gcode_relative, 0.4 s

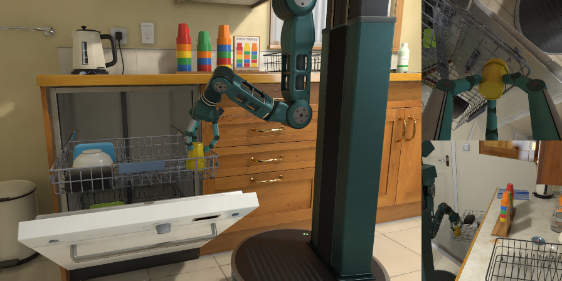R 377 -52 672, 24 -5 -97, -29 95 -12, 44, tips 0 -30 152, 27 15 152, -25 15 152. Base. Camera 440 983 890, -10 -98 -19, -99 11 -1

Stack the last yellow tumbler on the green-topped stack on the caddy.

G91 G1 X14.8 Y-15.2 Z68.2 A-0.4 B0.4 C1.5 S29.3
